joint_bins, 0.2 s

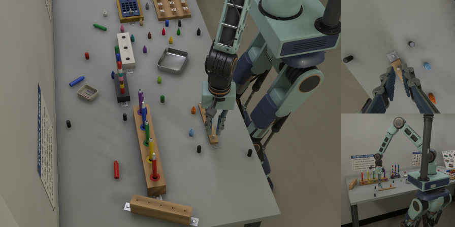R joints -40 41 6 110 -8 29 -21, 355 324 850, 0 0 -100, 95 -30 0, 16. Torso joints 397. Base. Camera 696 1126 1921, -16 -63 -76, -97 24 0

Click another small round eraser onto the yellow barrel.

127 131 128 128 127 125 129 30 128 128 128 128
